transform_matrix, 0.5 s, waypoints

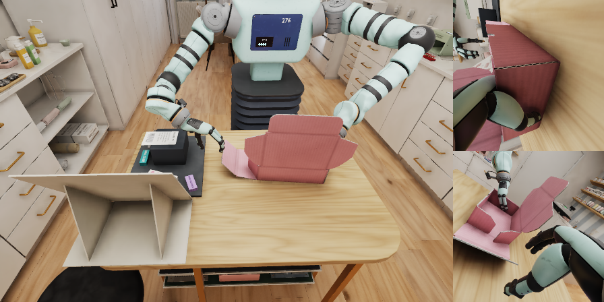R 505 -247 107, 2 30 -95, 44 86 28, 61, tips 13 1 105, 17 75 106, 3 75 105. L 516 114 21, 67 2 -75, 1 100 3, 6, tips 13 -31 104, 17 -50 105, 3 -51 105. Base. Camera 1079 -216 565, -77 2 -64, 3 100 0
right matrix: -0.900 0.435 0.018 0.505 0.420 0.857 0.299 -0.247 0.114 0.277 -0.954 0.107; gripper: 0.061; thumb: 0.013 0.001 0.105; index: 0.017 0.075 0.106; middle: 0.003 0.075 0.105
left matrix: -0.746 0.013 0.666 0.516 0.031 0.999 0.016 0.114 -0.665 0.033 -0.746 0.021; gripper: 0.006; thumb: 0.013 -0.031 0.104; index: 0.017 -0.050 0.105; middle: 0.003 -0.051 0.105
base: 0.000 0.000 0.000

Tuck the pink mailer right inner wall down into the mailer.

right matrix: -1.000 0.005 0.002 0.518 0.005 0.939 0.345 -0.250 0.000 0.345 -0.939 0.053; gripper: 0.052; thumb: 0.013 0.009 0.105; index: 0.017 0.070 0.105; middle: 0.003 0.072 0.105
left matrix: -0.745 0.013 0.667 0.517 0.030 0.999 0.015 0.114 -0.666 0.031 -0.745 0.021; gripper: 0.000; thumb: 0.015 -0.039 0.101; index: 0.017 -0.046 0.104; middle: 0.003 -0.048 0.104
